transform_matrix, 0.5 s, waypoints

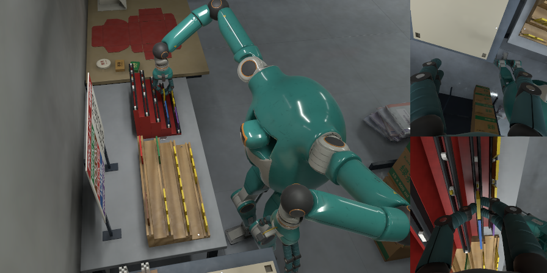R 308 -541 917, -1 -2 -100, -97 25 1, 0, tips 0 -9 145, 12 8 146, -12 8 146. L 332 407 1155, 0 0 -100, 0 -100 0, 126, tips 0 75 145, 12 -74 147, -12 -74 147. Base. Camera 717 689 2083, -30 -58 -76, -90 42 4
right matrix: -0.249 -0.968 -0.012 0.308 -0.968 0.250 -0.016 -0.541 0.019 0.007 -1.000 0.917; gripper: 0.000; thumb: 0.000 -0.009 0.145; index: 0.012 0.008 0.146; middle: -0.012 0.008 0.146
left matrix: 1.000 0.001 0.005 0.332 0.001 -1.000 0.000 0.407 0.005 0.000 -1.000 1.155; gripper: 0.126; thumb: 0.000 0.075 0.145; index: 0.012 -0.074 0.147; middle: -0.012 -0.074 0.147
base: 0.000 0.000 0.000

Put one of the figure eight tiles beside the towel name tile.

right matrix: -0.233 -0.973 -0.005 0.307 -0.972 0.233 -0.010 -0.540 0.011 0.003 -1.000 0.907; thumb: 0.000 0.006 0.137; index: 0.012 -0.004 0.141; middle: -0.012 -0.004 0.140
